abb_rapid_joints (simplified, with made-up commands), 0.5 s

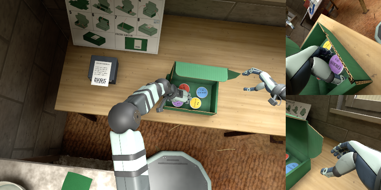R joints 128 33 -4 101 -38 2 -17, 559 -216 142, 8 64 -76, 99 4 14, 51, tips 12 8 105, 18 70 105, 3 71 105, -11 72 102. L joints 107 13 27 86 -6 -27 -94, 494 50 15, 1 3 -100, 6 100 3, 69, tips 12 2 105, 18 -80 106, 4 -79 104, -11 -81 102. Torso joints 682. Base. Camera 282 220 1040, 22 -1 -97, 2 -100 1
T_ROB_R: MoveAbsJ [128.0,33.2,-4.2,101.3,-38.2,1.6,-17.0], v10, fine, tool0;
T_ROB_R: g_MoveTo 50.5;
T_ROB_R: Set_thumb [12.4,7.7,104.8];
T_ROB_R: Set_index [17.7,70.4,105.3];
T_ROB_R: Set_middle [3.3,71.2,105.3];
T_ROB_R: Set_ring [-10.5,71.6,102.3];
T_ROB_L: MoveAbsJ [107.1,13.0,27.2,85.6,-6.1,-27.1,-93.7], v10, fine, tool0;
T_ROB_L: g_MoveTo 68.8;
T_ROB_L: Set_thumb [12.2,1.7,104.5];
T_ROB_L: Set_index [17.7,-80.4,105.5];
T_ROB_L: Set_middle [3.7,-79.0,104.5];
T_ROB_L: Set_ring [-10.7,-80.8,102.3];
Set_torso [681.5];
Set_base [0.0,0.0,0.0];

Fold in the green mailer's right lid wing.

T_ROB_R: MoveAbsJ [127.3,33.1,-3.7,100.0,-38.0,1.1,-16.3], v20, fine, tool0;
T_ROB_R: g_MoveTo 51.3;
T_ROB_R: Set_thumb [12.5,7.3,104.8];
T_ROB_R: Set_index [17.7,70.2,105.3];
T_ROB_R: Set_middle [3.3,71.3,105.3];
T_ROB_R: Set_ring [-10.5,71.7,102.3];
T_ROB_L: MoveAbsJ [104.3,11.9,26.9,82.8,-6.2,-27.1,-93.9], v30, fine, tool0;
T_ROB_L: g_MoveTo 71.2;
T_ROB_L: Set_thumb [12.3,1.7,104.5];
T_ROB_L: Set_index [17.7,-80.9,105.5];
T_ROB_L: Set_middle [3.0,-83.3,106.4];
T_ROB_L: Set_ring [-10.7,-81.1,102.3];
Set_torso [680.1];
Set_base [0.0,-0.1,0.0];
